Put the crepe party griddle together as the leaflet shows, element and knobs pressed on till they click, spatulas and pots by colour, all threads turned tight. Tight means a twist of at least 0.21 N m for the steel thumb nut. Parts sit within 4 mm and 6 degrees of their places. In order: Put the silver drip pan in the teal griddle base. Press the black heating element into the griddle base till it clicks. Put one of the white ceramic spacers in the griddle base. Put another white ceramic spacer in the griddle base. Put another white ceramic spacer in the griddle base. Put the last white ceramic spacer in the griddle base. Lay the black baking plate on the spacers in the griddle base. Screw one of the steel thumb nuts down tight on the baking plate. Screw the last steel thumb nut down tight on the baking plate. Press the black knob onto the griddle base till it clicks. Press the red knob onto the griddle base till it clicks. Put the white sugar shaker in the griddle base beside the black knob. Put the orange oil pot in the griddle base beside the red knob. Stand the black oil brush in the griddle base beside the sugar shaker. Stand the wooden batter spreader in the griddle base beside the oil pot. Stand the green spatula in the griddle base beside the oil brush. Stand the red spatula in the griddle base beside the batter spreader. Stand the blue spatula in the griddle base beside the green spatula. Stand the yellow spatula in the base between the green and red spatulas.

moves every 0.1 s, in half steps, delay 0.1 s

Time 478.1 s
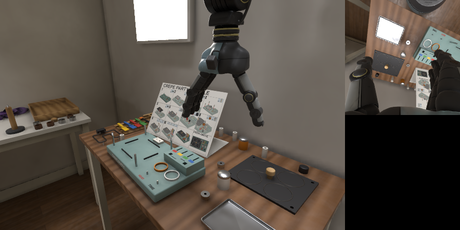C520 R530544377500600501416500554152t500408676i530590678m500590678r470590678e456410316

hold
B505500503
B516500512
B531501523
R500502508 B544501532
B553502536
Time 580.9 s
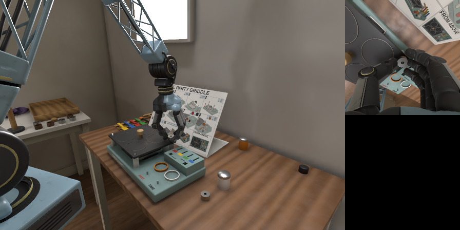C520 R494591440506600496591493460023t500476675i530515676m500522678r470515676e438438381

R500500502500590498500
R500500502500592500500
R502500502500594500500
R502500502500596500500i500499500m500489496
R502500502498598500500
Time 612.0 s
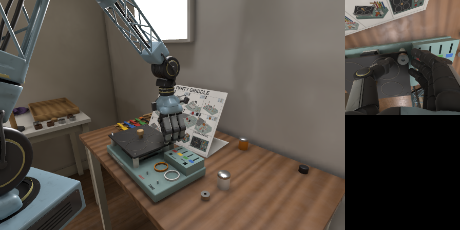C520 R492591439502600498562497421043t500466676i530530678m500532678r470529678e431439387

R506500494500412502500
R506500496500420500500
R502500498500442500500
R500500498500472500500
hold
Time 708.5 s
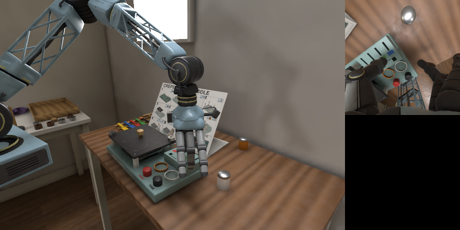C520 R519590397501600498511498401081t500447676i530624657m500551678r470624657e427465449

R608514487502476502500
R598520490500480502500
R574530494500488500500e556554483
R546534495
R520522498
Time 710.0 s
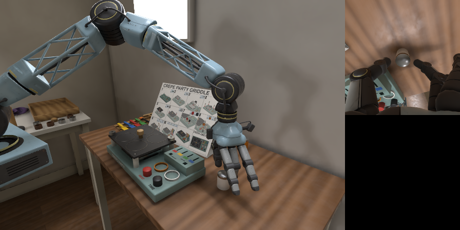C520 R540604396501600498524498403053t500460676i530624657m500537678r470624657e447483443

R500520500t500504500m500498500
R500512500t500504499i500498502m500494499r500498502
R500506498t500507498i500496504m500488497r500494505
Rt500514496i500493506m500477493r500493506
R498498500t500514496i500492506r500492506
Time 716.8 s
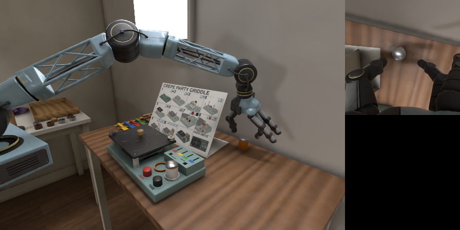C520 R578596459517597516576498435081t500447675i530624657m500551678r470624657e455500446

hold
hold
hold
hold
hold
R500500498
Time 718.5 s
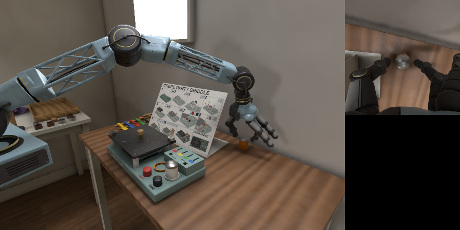C520 R578605460517597517576498435053t500460675i530624657m500537678r470625657e456503447

R500512500t500501500m500497500
Rt500506499i500496503m500491498r500496504
Rt500509497i500493506m500484495r500493506
Rt500514496i500493506m500479493r500493506
R500492500i500492506m500481494r500492506
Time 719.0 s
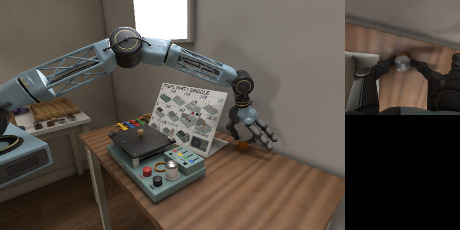C520 R578607460517597517576498435039t500467675i530620661m500529677r470620661e456504447

R500470500t500514497i500492506m500480494r500492506
R500444500i500492506r500492506
R498414500i500492505r500492505e486468500
R500392498i500492505r500492505
R500378500498498500500i500492505r500492505
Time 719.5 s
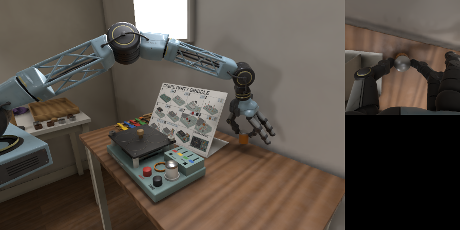C520 R578590460517597517576498435038t500468675i530607670m500529677r470608670e453497446

R500372500498496500500i500492505r500492505
R500372502500494502500i500492504r500493504
R494378494500492502500
R471404465500490500500e472442483
R443436441500488500500i500496501r500498501e450420491
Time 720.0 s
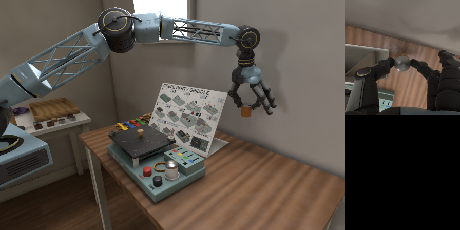C520 R576558457516597518580497440038t500468675i530597675m500529677r470599675e449484441

R422466420500486502500e438410487
R416490408500486502500e436412481
R410500408500486502500e437418475
R406500414500486502500e439424471
R402500420500484502500e437430469
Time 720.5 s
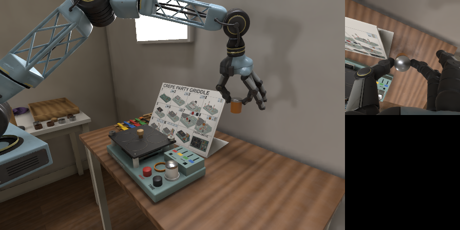C520 R555554437514597520586498449038t500468675i530594676m500529677r470598675e431461435

R398500426498484502500
R389500435498484502500
R385498443498484502500
R381500451498484502500
R379500461500484502500
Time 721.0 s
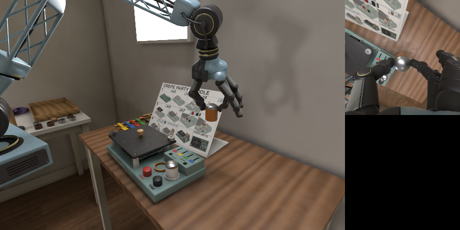C520 R526554419512597522593497463038t500468675i530594676m500529677r470598675e410442424

R377500471500486502500
R375500475498486504500
R375506477498486504500
R384520479498486502500
R422562486500488502500
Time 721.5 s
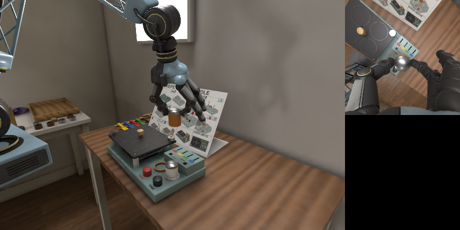C520 R489556411508597523597497477038t500468675i530594676m500529677r470598675e386429410

R466602495500488502500e541516525
R494624500498490504500e577532546
R498616498498492502500e581538540
R498588496
R500560498
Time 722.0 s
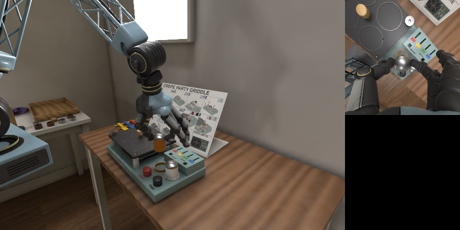C520 R485584410505597523599499485038t500468675i530594676m500529677r470598675e402436418

R500536500
R500522500
hold
hold
R498498500
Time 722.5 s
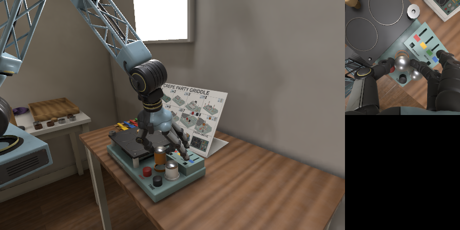C520 R485590410505597523599498484038t500468675i530594676m500529677r470598675e406438419

hold
R500500500
R500500500500498500500
R502504500
R502514502
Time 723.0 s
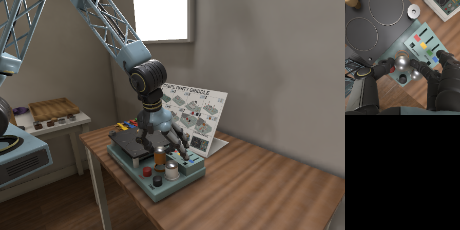C520 R485590410505597523599498485038t500468675i530594676m500529677r470598675e406439419

R502522502
R500520502
R500514502
R500512500
R500512500
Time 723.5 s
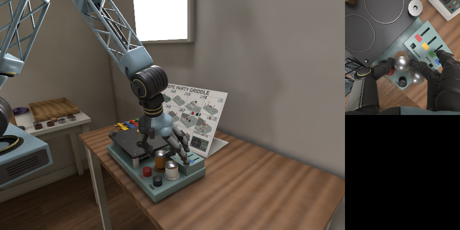C520 R485595411505597523599498485038t500468675i530594676m500529677r470598675e410441420

R500512500
R500508500
hold
R500502500
hold
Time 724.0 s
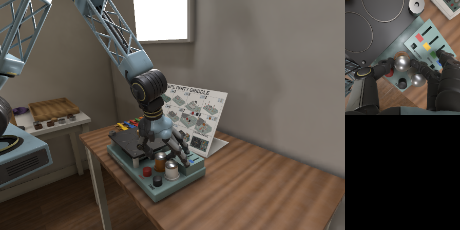C520 R485597411506597523599497485038t500468675i530594676m500529677r470598675e411441420

hold
R500500500500500500500
hold
hold
hold
hold
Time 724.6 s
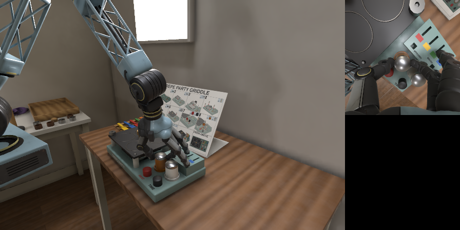C520 R485597411507597523599497485038t500468675i530594676m500529677r470598675e410441420

hold
Rt500507498m500490497
Rt500501500m500499500
Rt500499500m500501500
Rt500499500
Rt500499500m500500499
Rt500499500i500502499m500501500r500502499
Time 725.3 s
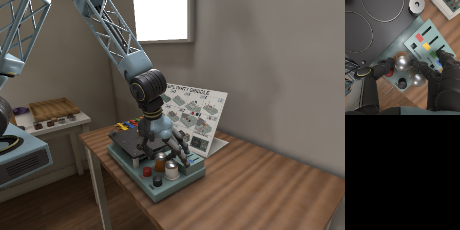C520 R485597411507597523599497485042t500466676i530594676m500531678r470598675e410441420

Rt500495500i500504498m500504500r500504498
Rm500504500
Rt500497500m500503500r500504498
Rm500501500r500501499
hold
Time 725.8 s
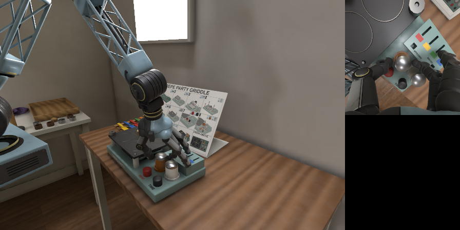C520 R485597411506597523599497485050t500462676i530598674m500535678r470602673e410441420

Ri500510495r500509495
R500498500i500518490r500516490
R500496500500500502500t500499500m500501500r500515490
R500488500i500516489
R500480500i500511492r500505495
R500462500i500509493r500505496
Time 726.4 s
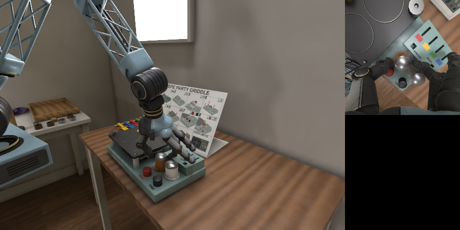C520 R485594411505597523599498485051t500462676i530620661m500536678r470617663e409440419

R500444500r500508493
R498420502498496500500r500507493
R496396502498494500500i500501499r500505496
R496410504498494500500r500503497
R498456502r500504496
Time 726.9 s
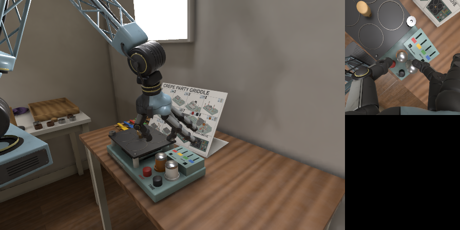C520 R484573411506597522599497488051t500462676i530624657m500536678r470623659e393432414

R502492502r500502498
hold
hold
hold
hold
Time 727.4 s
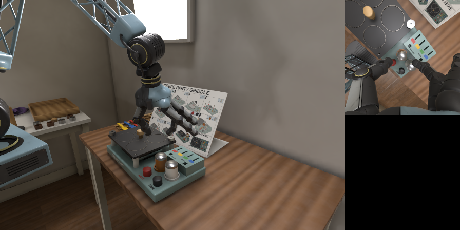C520 R484572411505597522599497489051t500462676i530624657m500536678r470625657e393432414

R500500502
hold
hold
hold
R484456520498496500500t500501500m500499500
R465416543496492500500t500505500m500496500
